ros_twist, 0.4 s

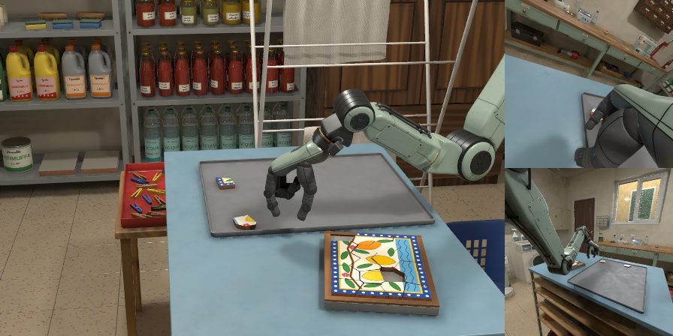R 544 445 73, -2 10 -99, 100 7 -1, 22, tips 19 28 149, 20 84 150, 8 52 90, -13 49 80. Base. Camera 53 1732 758, 38 -84 -39, -91 -41 1

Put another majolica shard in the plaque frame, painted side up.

twist: {linear: {x: 0.174, y: -0.032, z: -0.003}, angular: {x: -0.01, y: 0.01, z: -1.24}}
gripper: {position: 0.022}
thumb: {thumb_x: 0.000, thumb_y: 0.000, thumb_z: 0.000}
index: {index_x: 0.000, index_y: 0.000, index_z: 0.000}
middle: {middle_x: 0.000, middle_y: 0.000, middle_z: 0.000}
ring: {ring_x: 0.000, ring_y: 0.000, ring_z: 0.000}
cmd_vel: {linear: {x: 0.000, y: 0.000}, angular: {z: 0.000}}
